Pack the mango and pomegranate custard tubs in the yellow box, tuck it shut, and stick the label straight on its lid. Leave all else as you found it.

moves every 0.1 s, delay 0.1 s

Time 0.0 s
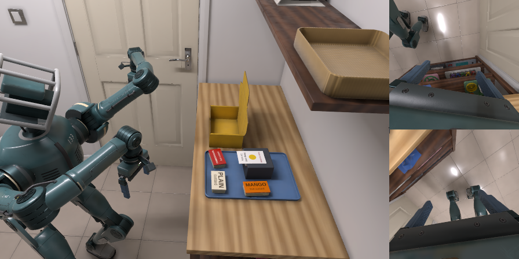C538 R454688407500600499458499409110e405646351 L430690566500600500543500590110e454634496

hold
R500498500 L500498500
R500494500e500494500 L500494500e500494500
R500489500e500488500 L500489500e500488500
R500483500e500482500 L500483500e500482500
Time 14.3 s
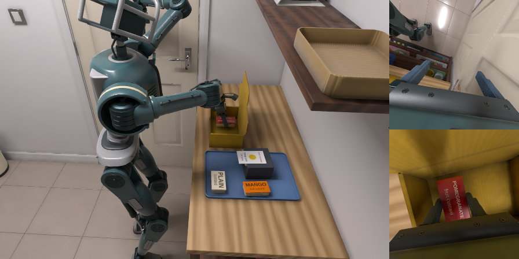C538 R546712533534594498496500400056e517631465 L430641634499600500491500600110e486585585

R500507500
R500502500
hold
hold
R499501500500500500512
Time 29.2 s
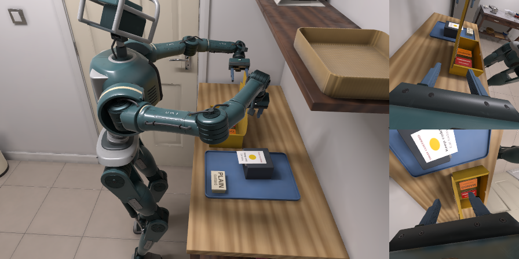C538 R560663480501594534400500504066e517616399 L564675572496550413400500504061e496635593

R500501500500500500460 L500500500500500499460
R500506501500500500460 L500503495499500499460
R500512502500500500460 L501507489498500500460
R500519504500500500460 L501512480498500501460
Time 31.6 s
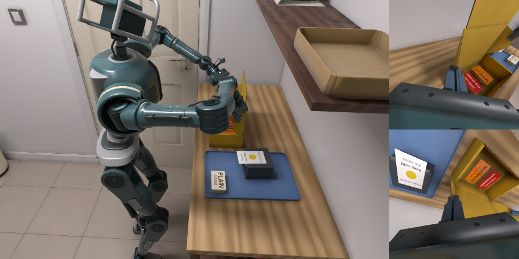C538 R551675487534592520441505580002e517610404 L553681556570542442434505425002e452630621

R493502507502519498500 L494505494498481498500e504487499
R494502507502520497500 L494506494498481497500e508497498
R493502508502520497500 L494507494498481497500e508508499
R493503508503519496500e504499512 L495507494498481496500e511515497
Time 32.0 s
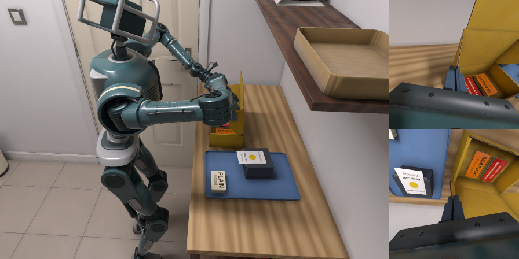C538 R548675490544589511466506594002e519608411 L550682553585536462458505409002e454628620

R493504507503518496500e504497520 L495508495498481495500e516518495
R493504508504518495500 L495509495498481495500
R493505508504518494500 L496510495497482494500
R492505507505518493500 L496510495497482493500
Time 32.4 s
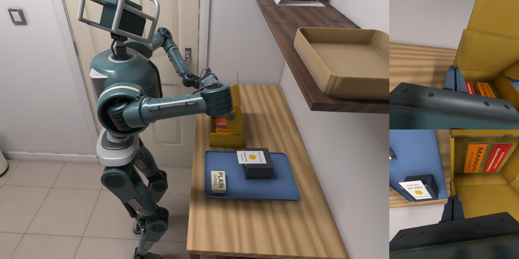C538 R545677493555584501491504600002e521607421 L547683550595525484483503402002e462635617

R492506507505517492500 L497511495496483492500
R491508506505514489500 L496513497496485489500
R489510505505510487500 L495514499497488487500
R488512503503505485500 L495516501498493485500
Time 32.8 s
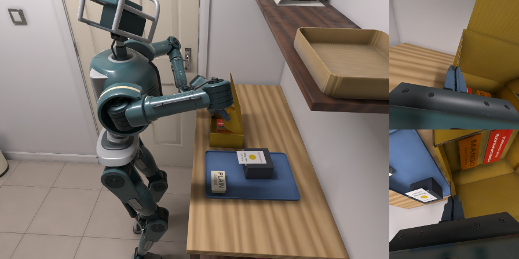C538 R542679495566575494510499599002e522609429 L545686547599511500501497400002e471643612

R487513501501501484500e500508528 L495516503500497484500
R489511499500498488500e499505521 L497514505502500487500
R492507498499496493500 L499510505504502492500
R496504498500497497500 L500506504
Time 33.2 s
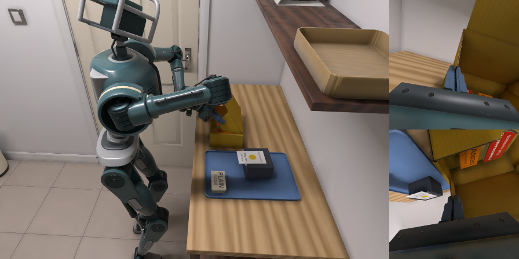C538 R539684495581558493510498599002e522612441 L542691547599489501500495400002e475653608

L501504503
hold
hold
R497500500502500501540
R495499500502500501540
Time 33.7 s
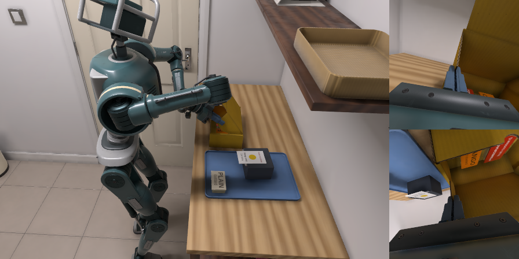C538 R538685495582557494509498600003e522612443 L542691547599487499498496400002e474653608

R491495500501499501540
R490491499499498501540
R490487494496494502540
R491484488492489504536
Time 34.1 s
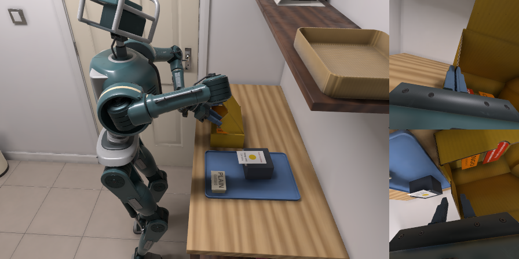C538 R534681494581558496505500600039e521610441 L542691548599487500499496400002e474653608

R494482485489486505500
R497482484488485505500
R499483483488485505500
R500484483488485506500
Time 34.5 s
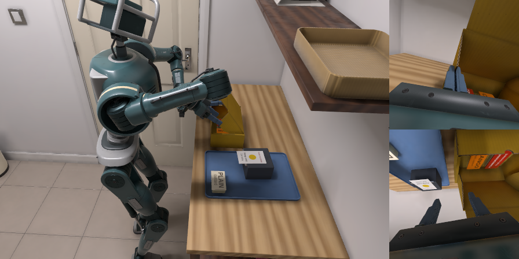C538 R532675488578563502486514598066e520602433 L542691548599487500499496400002e474654608

R502484486488485506500
R505484488488485505500e485478469
R508483490488485505500e483480471
R510483491488485505500e483483474
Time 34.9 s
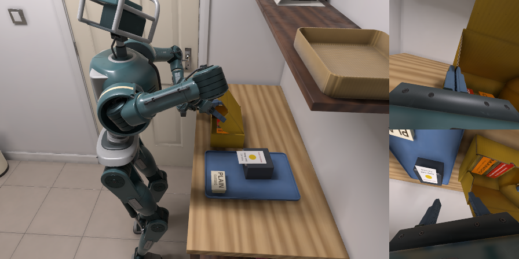C538 R533668482571570506464529589066e515592419 L542691548599487500499496400002e474654608

R514483494488485505500
R517484496488486505500
R520484499488486505500
R522484502488485505500
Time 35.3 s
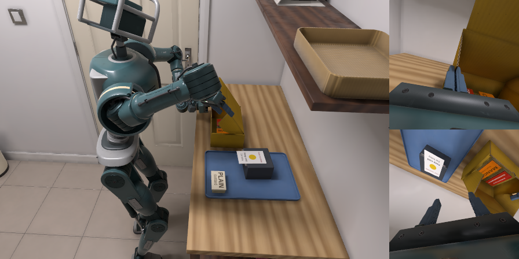C538 R540660480563577508442540571066e508586408 L542691548599487500499496400002e474654608

R522484505488484505500
R519485510488485505500
R516487517487485505500
R513489525487485505500
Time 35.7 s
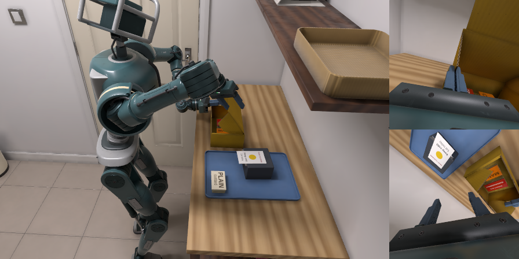C538 R547654483556582507427545552066e507585408 L542691548599487500500496400002e474654608

R507493535488485505500
R502495544489485505500
R498497551489486505500
R496498553489486505500
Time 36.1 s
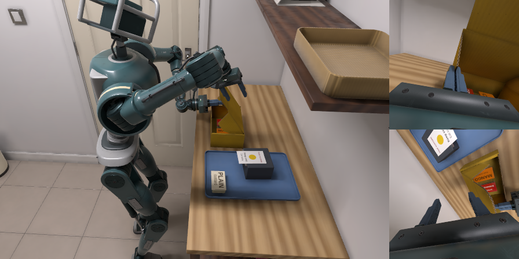C538 R549651501547588503414545524066e511585428 L542691548599487500499496400002e474654608

R493501553489487504500
R491504547491488504500
R484512530495492503500e497506533
R479521512498497503500
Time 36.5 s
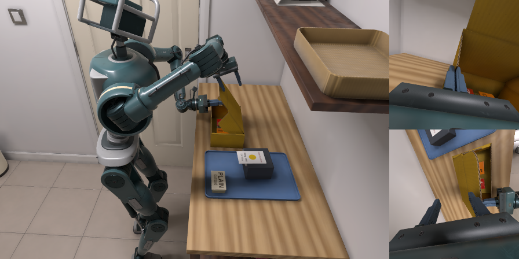C538 R544653520541591498409541504066e511589448 L542691548599487500499496400002e474654608

R480528502500499504500 L501503501501499501500
R483534501501500507500
R492537500501500508500
R500538500501500509500
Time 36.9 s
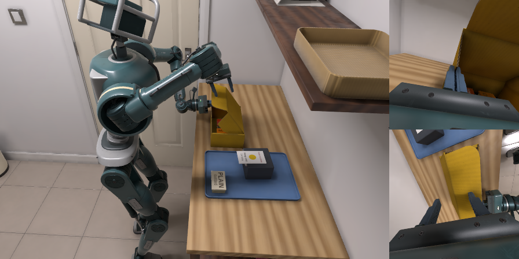C538 R538665520534594499406534503066e513593449 L542692548599487500499496400002e474654607

R509536499500500509500
R515532498500500508500
R517524498
R516516498
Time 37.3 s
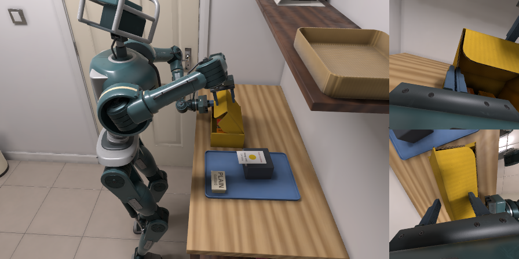C538 R543676520524597499403524503067e518603450 L542692548599487500500496400002e474654608

R511509498
hold
hold
hold
